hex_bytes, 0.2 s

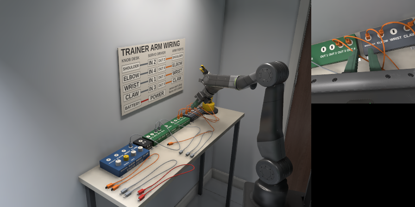R 237 531 1426, -50 78 37, 70 12 70, 21. Base. Camera 1463, 0 34 94, 100 1 0

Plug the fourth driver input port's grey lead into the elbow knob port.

78F72E70C80A6E9971CFA800800800
